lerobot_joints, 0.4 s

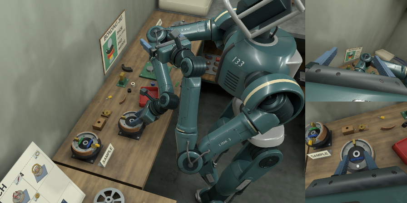R joints 80 12 -111 104 -143 95 125, 469 -50 900, 63 -28 -72, -40 -92 0, 46. L joints 54 11 -28 133 -126 72 19, 376 -55 1298, 40 -91 -7, -92 -40 2, 110. Torso joints 440. Base. Camera 492 860 1888, -8 -71 -70, -99 10 0
{"right_j1.pos": 80.0, "right_j2.pos": 11.5, "right_j3.pos": -111.0, "right_j4.pos": 103.9, "right_j5.pos": -142.6, "right_j6.pos": 95.4, "right_j7.pos": 125.3, "right_grip.pos": 42, "left_j1.pos": 53.7, "left_j2.pos": 10.8, "left_j3.pos": -28.0, "left_j4.pos": 133.5, "left_j5.pos": -125.9, "left_j6.pos": 71.6, "left_j7.pos": 19.0, "left_grip.pos": 100, "t1.pos": 440.4, "forward.pos": 0.0, "left.pos": 0.0, "turn_left.pos": 0.0}

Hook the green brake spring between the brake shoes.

{"right_j1.pos": 80.9, "right_j2.pos": 11.9, "right_j3.pos": -110.2, "right_j4.pos": 104.8, "right_j5.pos": -141.7, "right_j6.pos": 96.2, "right_j7.pos": 124.9, "right_grip.pos": 49, "left_j1.pos": 53.7, "left_j2.pos": 10.8, "left_j3.pos": -28.0, "left_j4.pos": 133.5, "left_j5.pos": -125.9, "left_j6.pos": 71.6, "left_j7.pos": 19.0, "left_grip.pos": 100, "t1.pos": 440.4, "forward.pos": 0.1, "left.pos": 0.0, "turn_left.pos": 0.0}
